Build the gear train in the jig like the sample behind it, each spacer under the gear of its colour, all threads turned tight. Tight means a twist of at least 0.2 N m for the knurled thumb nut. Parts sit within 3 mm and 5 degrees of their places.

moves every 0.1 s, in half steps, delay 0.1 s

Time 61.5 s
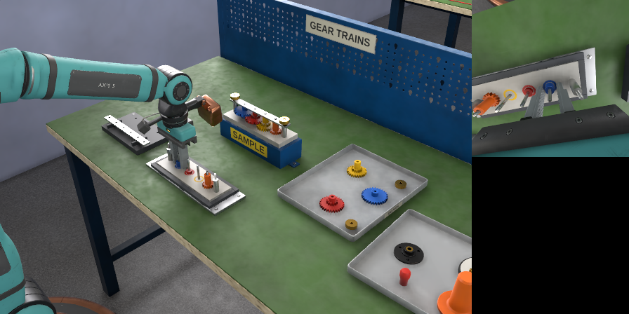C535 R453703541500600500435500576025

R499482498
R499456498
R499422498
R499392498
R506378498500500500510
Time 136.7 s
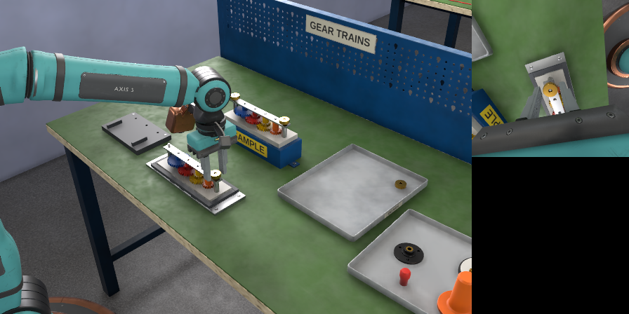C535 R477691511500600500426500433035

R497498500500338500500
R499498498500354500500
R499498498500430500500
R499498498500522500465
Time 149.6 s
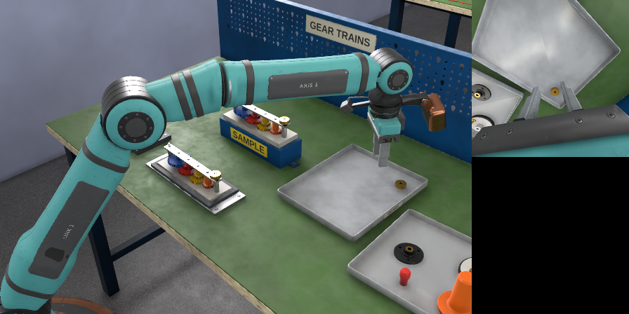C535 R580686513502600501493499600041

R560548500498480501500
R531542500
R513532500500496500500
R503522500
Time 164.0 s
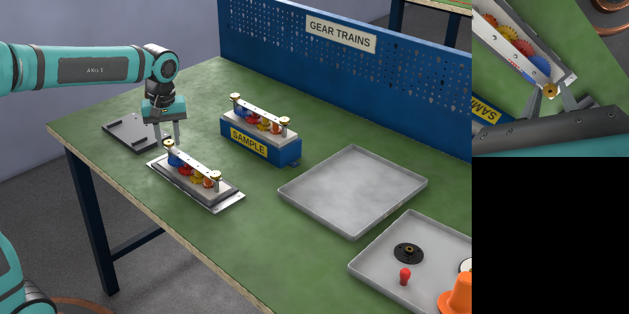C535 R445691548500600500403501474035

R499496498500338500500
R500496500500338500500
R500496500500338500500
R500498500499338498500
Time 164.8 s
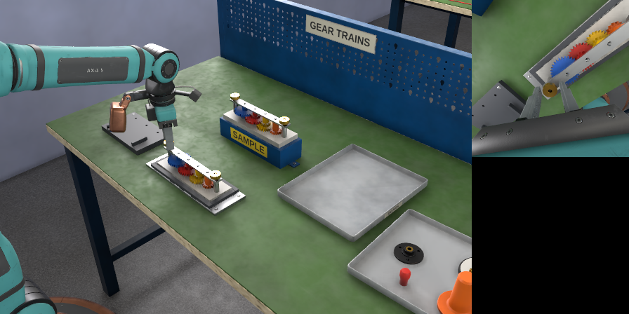C535 R445691548500600501534501406035

R499498498498594501500
R499498498500638500500
R499498498500656500500
R497498500500660500500
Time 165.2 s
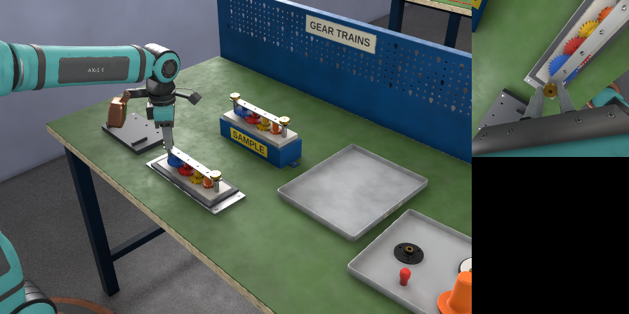C535 R446691548500600500496500400026

R497498500500662500500
R497498500500662500500
R499498498500662500500
R499498498500662500500
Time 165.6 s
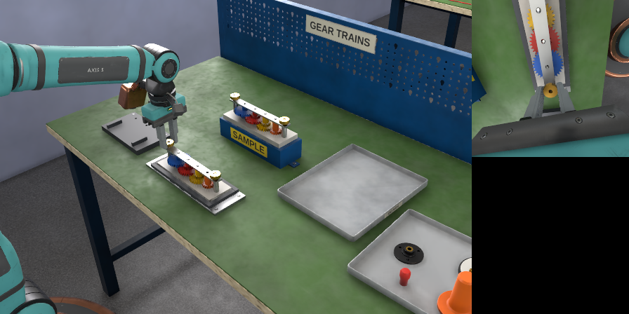C535 R445691548500600500423500436026

R499498498500662500500
R499498498500662500500
R499498498500662500500
R499498498502662499500
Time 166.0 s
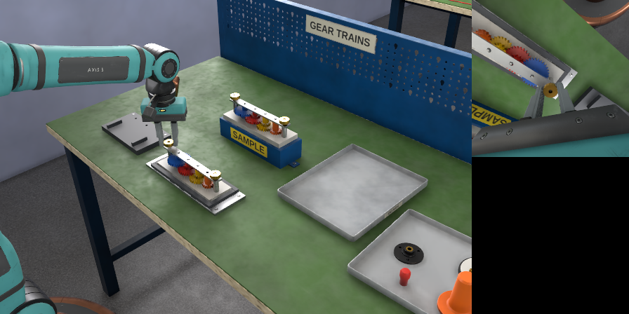C535 R445691548500600500401500514026

R499498498502662499500
R499498498502662499500
R500498500500662500500
R500498500500662500500
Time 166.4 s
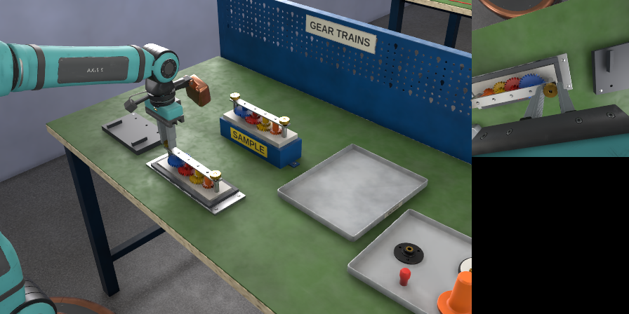C535 R445691548500600500444500583026

R502498499500664500500
R502498499502664499500
R500498497500662500500
R500498497500662500500
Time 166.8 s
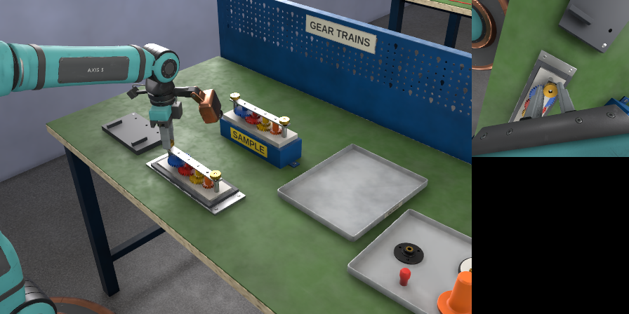C535 R445691548500600500524500597026

R500498497500662500500
R500498497500662500500
R500498497500662500500
R500498497500662500500
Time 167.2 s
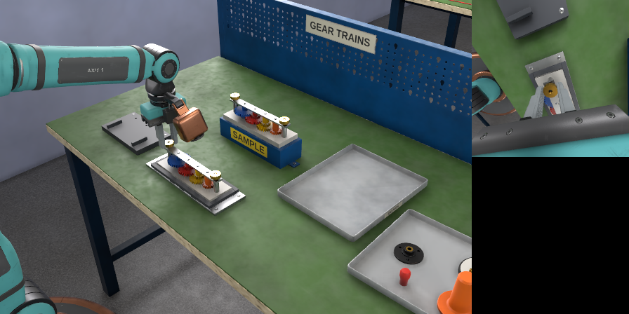C535 R445691549500600501588500547026

R500498497500662500500
R500498497500658500500
R500498497500620500500
R500498497500574500500
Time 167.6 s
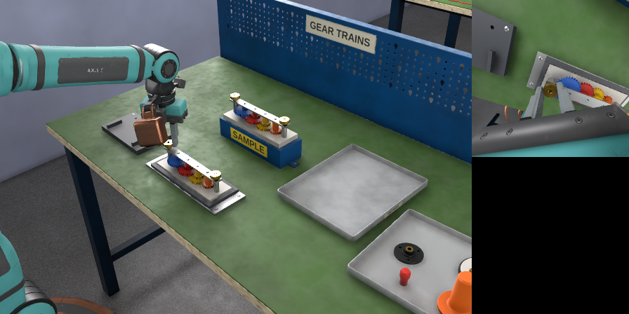C535 R445691548500600501594500467026

hold
hold
hold
hold
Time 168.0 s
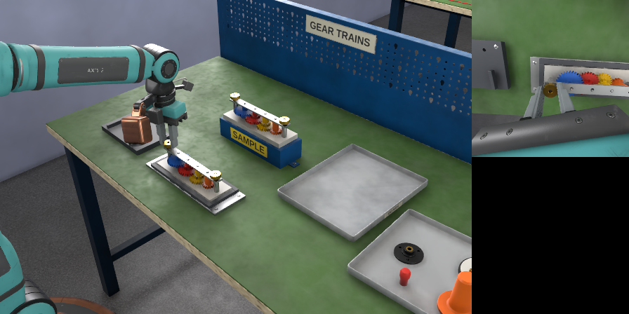C535 R445691548500600501584500446026

R500498497500454500510
R500498497500406500509
R499498498500364500500
R499498498499346498500
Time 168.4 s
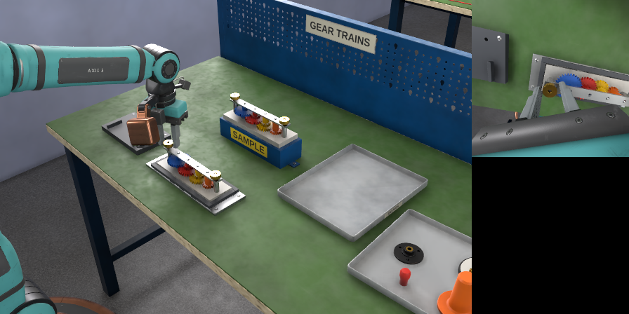C535 R446691548500600501595500468035

R497498500499340498500
R499498498499340498500
R499498498500338500500
R499498498500338500500
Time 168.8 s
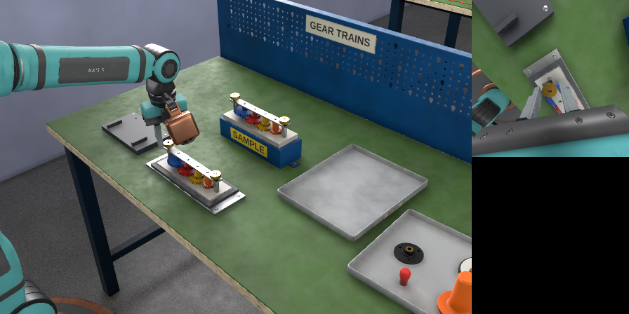C535 R445691548500600500588500547035

R499498498502338499500
R499498498502338499500
R497498497502338499500
R499496498502338499500
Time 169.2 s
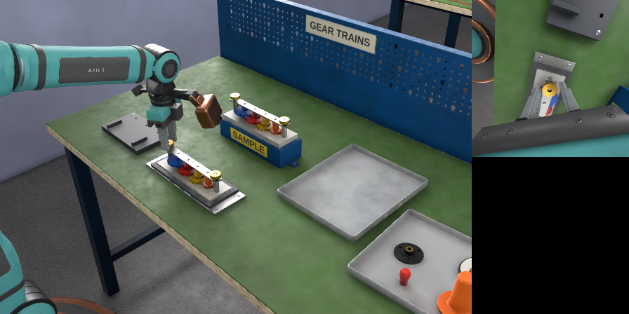C535 R446692548500600500524500597035

R497496500500338500500
R497496500500338500500
R499498498500338500500
R499498498500338500500
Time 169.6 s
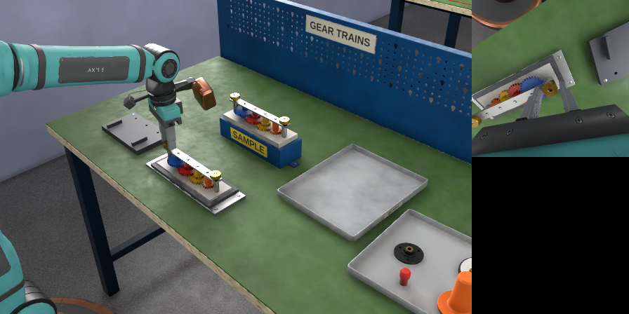C535 R445691548500600500444500583035

R499498498502338499500
R499498498500338500500
R499498498500338500500
R499498498500338500500
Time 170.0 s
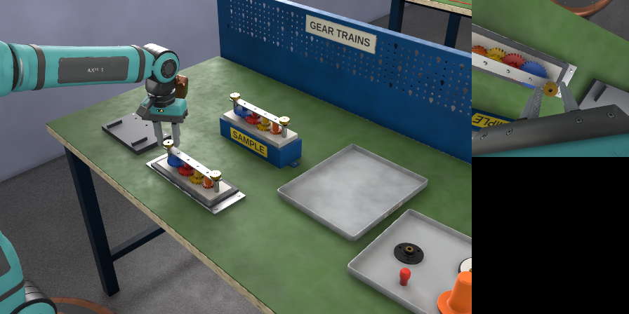C535 R445691548501600500401501514035

R499498498500338500500
R499498498500338500500
R499498498500338500500
R499498498500338500500
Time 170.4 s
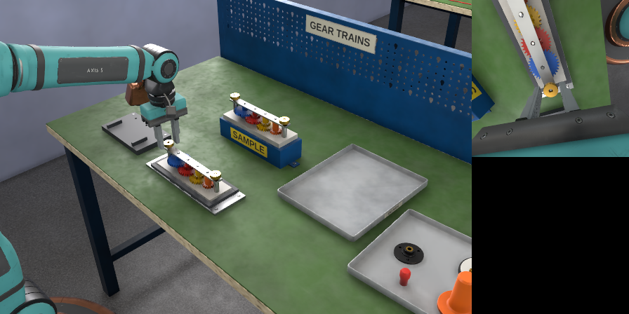C535 R445691548501600500424501435035

R499498498498338501500
R499498498498338501500
R500498500498338501500
R500498500500354500500
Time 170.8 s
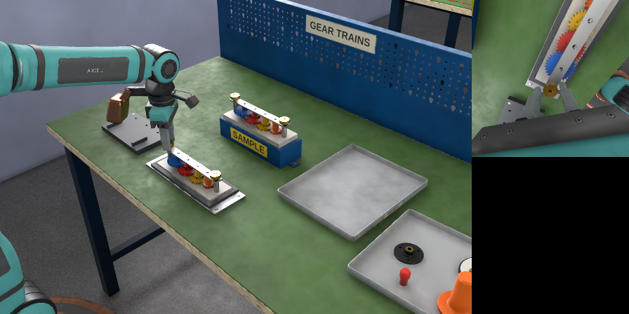C535 R445691548500600500497500400035

R499498498500430500500
R499498498500522500465
R497498500500600500500
R497498500500642500500
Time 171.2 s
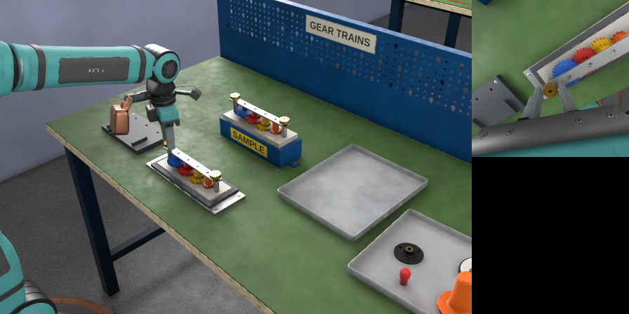C535 R445691548500600500531501405027

R499498498500656500500
R499498498500660500500
R499498498500662500500
R499498498500662500500
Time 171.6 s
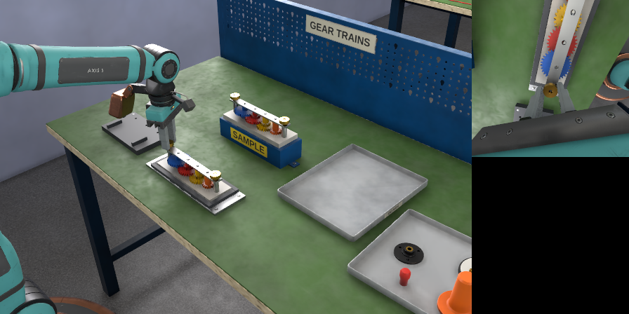C535 R445692548500600500454500411027

R499498498500662500500
R499498498500662500500
R499498498500662500500
R499498498500662500500
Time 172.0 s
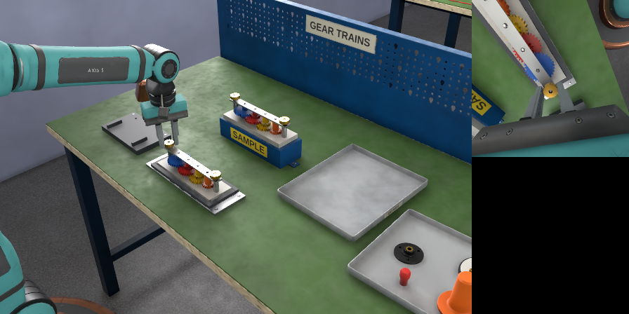C535 R445692548500600500403500474027

R499498498500662500500
R499498498502662499500
R499498498502662499500
R499498498502664499500
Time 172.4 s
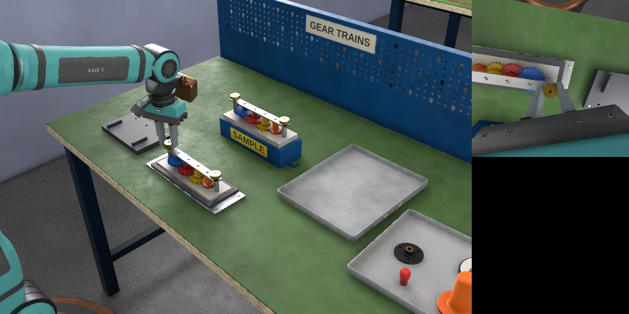C535 R445692548500600500416500554027

R500498500500664500500
R500498500500662500500
R502498499500662500500
R502498499502662499500
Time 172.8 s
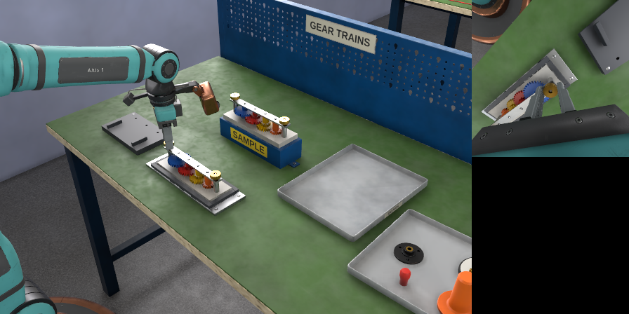C535 R445692548500600500485500599027

R500498497502662499500
R500498497502662499500
R500498497500662500500
R500498497500662500500
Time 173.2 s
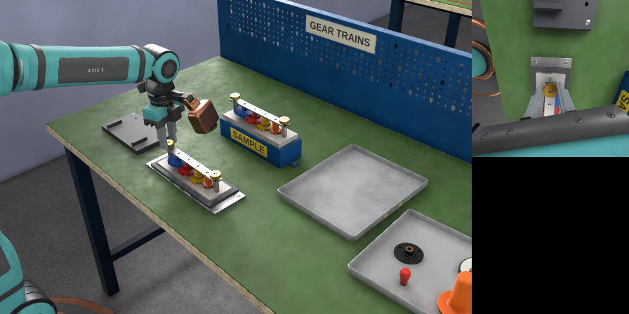C535 R445692548500600500563500578027

R500498497500662500500
R500498497500662500500
R500498497500662500500
R500498497500656500500
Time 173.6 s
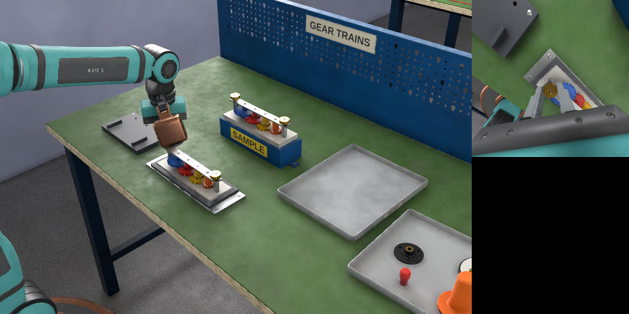C535 R445692548500600500600500505027

R500498497500616500500
R500498497500570500500
hold
hold
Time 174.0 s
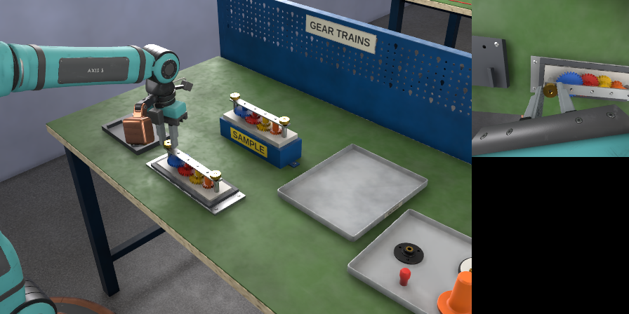C535 R445692548500600500586500449027

hold
hold
R500498497500454500510
R500498497500406500508
